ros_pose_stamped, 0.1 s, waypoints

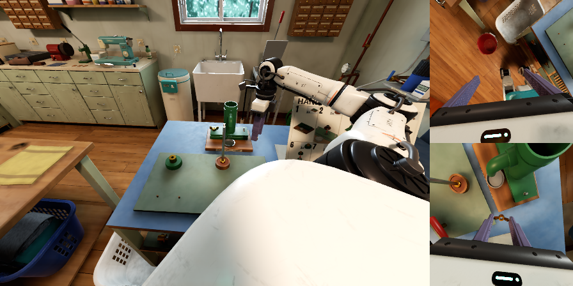R 277 -602 98, -1 1 -100, 6 -100 -1, 44. L 338 158 288, 0 0 -100, 0 -100 0, 128. Base. Head -55 40. Camera 119 -70 494, 44 -62 -65, -82 -58 0
right_pose: {position: {x: 0.2766, y: -0.6024, z: 0.0978}, orientation: {x: -0.999, y: -0.031, z: 0.005, w: 0.005}}
right_gripper: {position: 0.0445}
left_pose: {position: {x: 0.3378, y: 0.1584, z: 0.2882}, orientation: {x: 1.000, y: 0.001, z: 0.000, w: 0.001}}
left_gripper: {position: 0.1280}
base: {forward: 0.0000, left: 0.0000, turn_left: 0.000}
head: {pan: -0.957, tilt: 0.701}

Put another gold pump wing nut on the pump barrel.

right_pose: {position: {x: 0.3275, y: -0.6400, z: 0.1078}, orientation: {x: -0.983, y: 0.181, z: -0.001, w: 0.001}}
right_gripper: {position: 0.0349}
left_pose: {position: {x: 0.3376, y: 0.1586, z: 0.2871}, orientation: {x: 1.000, y: 0.001, z: 0.000, w: 0.001}}
base: {forward: -0.0002, left: 0.0001, turn_left: 0.000}
head: {pan: -0.948, tilt: 0.701}
